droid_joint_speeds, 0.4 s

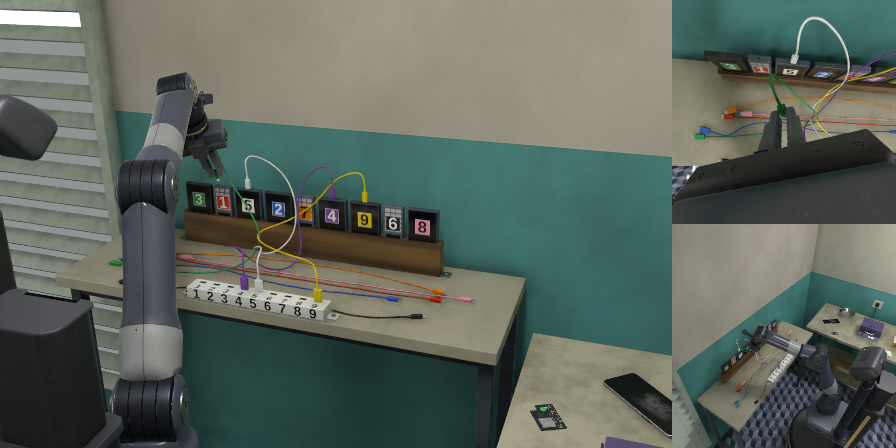R joints -20 30 39 -13 87 -1, 612 151 1082, 45 -7 -89, 28 -93 22, 10. Torso joints 305. Base. Camera -868 -686 1639, 87 32 -38, 34 -94 -2

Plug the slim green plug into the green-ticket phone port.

[-0.22, 0.26, -0.12, -0.12, -0.52, 0.77, 1.00, 0.000, 0.000, 0.000, 0.000]
